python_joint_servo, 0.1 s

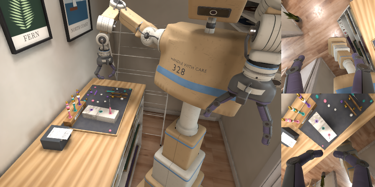R joints 21 112 -22 138 -75 13 -31, 192 -470 316, 0 0 -100, -96 29 0, 24, tips 0 -21 130, 0 20 130. L joints 145 29 -113 107 -84 46 -109, 333 237 496, 0 0 -100, 0 -100 0, 126, tips 0 75 146, 0 -74 147. Torso joints 710. Base. Camera 758 263 806, -65 -53 -54, -65 76 4
right.servo_j([0.370, 1.953, -0.387, 2.415, -1.305, 0.233, -0.539])
right.gripper.move(0.024)
right.move_thumb(0.000, -0.021, 0.130)
right.move_index(0.000, 0.020, 0.130)
left.servo_j([2.524, 0.499, -1.966, 1.865, -1.459, 0.811, -1.899])
left.gripper.move(0.126)
left.move_thumb(0.000, 0.075, 0.146)
left.move_index(0.000, -0.074, 0.147)
torso.move(0.710)
base.move(0.000, 0.000, 0.000)

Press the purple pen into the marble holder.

right.servo_j([0.366, 1.985, -0.440, 2.452, -1.236, 0.207, -0.518])
right.move_index(0.000, 0.020, 0.131)
left.servo_j([2.521, 0.498, -1.967, 1.865, -1.456, 0.808, -1.898])
torso.move(0.711)
